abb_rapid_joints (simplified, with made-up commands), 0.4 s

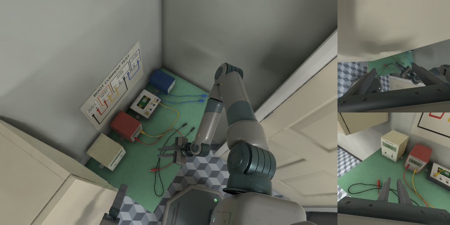R joints 22 70 -94 134 -28 -64 -82, 368 -324 125, 69 7 -72, 11 -99 1, 23. L joints 118 30 -118 132 -93 25 -88, 452 -47 480, 7 -65 -76, -21 -75 62, 128. Torso joints 910. Base. Camera 301 -71 1311, 6 -38 -92, -98 -22 3
T_ROB_R: MoveAbsJ [22.4,69.8,-93.8,134.3,-28.4,-63.7,-81.8], v10, fine, tool0;
T_ROB_R: g_MoveTo 22.5;
T_ROB_L: MoveAbsJ [118.4,30.2,-118.0,131.7,-92.6,25.4,-87.9], v10, fine, tool0;
T_ROB_L: g_MoveTo 128.0;
Set_torso [909.8];
Set_base [0.0,0.0,0.0];

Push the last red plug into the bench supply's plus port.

T_ROB_R: MoveAbsJ [20.7,63.0,-99.3,124.9,-38.0,-55.1,-84.0], v300, fine, tool0;
T_ROB_L: MoveAbsJ [118.4,30.2,-118.0,131.7,-92.8,25.4,-87.7], v10, fine, tool0;
Set_base [-0.1,0.0,0.0];
